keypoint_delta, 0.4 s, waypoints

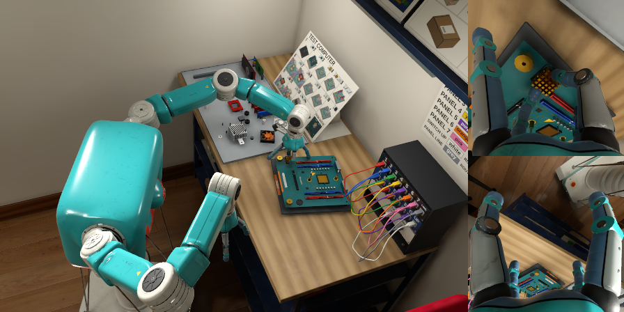R 24 1084 690, 0 100 -1, -18 1 98, 126, tips 0 -73 123, 72 0 123, 0 72 123, -72 0 123. L 289 1274 1177, 0 100 -2, -10 2 100, 23, tips 0 18 122, 83 0 119, 0 -18 123, -75 0 122. Base. Camera 1326, 4 73 68, 100 -5 0

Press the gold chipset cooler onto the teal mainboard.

R500500500r500500500 L500498500499500505500499495t500502499i500500501m500498499r499500500 B500500500
